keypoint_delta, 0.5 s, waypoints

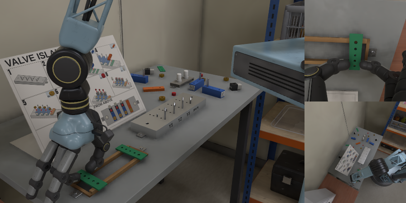R -171 443 592, -1 100 0, -61 -1 -79, 20, tips 0 -24 158, 30 117 163, 0 20 160, -30 117 163. Base. Camera 460, 0 39 92, 100 1 0

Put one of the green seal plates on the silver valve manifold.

R537466566496501497502501504t500502499i500499500m500498499r500499500 B500500500
